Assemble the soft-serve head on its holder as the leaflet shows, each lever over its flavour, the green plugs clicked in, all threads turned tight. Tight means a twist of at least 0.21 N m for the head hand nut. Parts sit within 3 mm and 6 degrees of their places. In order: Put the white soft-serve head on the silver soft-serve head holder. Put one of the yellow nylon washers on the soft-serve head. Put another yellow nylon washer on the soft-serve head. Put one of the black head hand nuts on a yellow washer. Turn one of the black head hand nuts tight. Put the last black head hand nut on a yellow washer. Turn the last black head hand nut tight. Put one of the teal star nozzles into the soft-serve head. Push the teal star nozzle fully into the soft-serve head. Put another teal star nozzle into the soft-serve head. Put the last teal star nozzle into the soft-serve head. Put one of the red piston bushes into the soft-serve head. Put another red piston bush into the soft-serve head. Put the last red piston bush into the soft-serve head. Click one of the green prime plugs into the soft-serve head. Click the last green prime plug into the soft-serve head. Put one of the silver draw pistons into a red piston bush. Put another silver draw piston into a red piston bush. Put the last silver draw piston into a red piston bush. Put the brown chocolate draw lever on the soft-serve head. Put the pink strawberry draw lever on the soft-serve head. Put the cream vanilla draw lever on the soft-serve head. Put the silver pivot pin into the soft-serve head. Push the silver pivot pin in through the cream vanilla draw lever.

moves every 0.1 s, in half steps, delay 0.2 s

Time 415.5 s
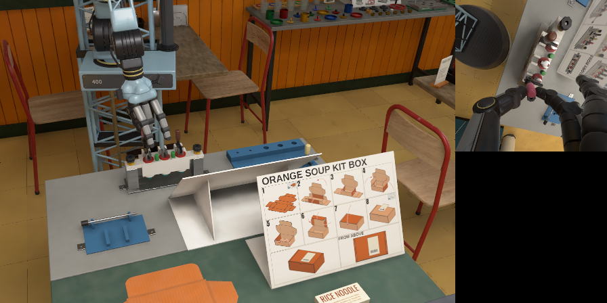C534 R440698575510599495561490421011t500481675i530595676m500516677r470595676e406537644

R500506502
hold
hold
hold
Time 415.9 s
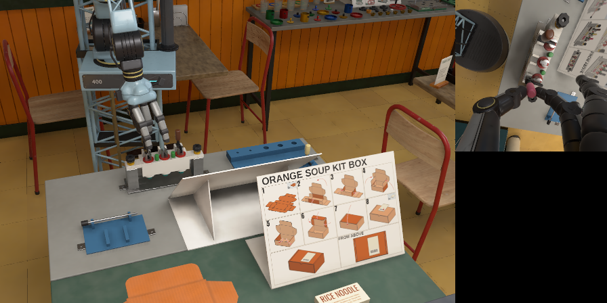C534 R440699575510599495559490420011t500481675i530595676m500516677r470595676e406537643

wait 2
R500500500498500500500
R502502502498498502500
R501506504498496502500
R500508502498498502500
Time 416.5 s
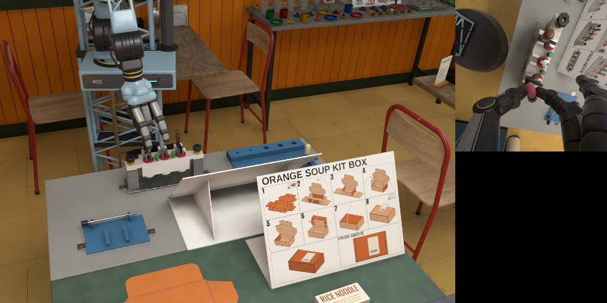C534 R440699575509599494559490420011t500481675i530595676m500516677r470595676e407537643

R498510502
R500510502
R500510500
R500510498
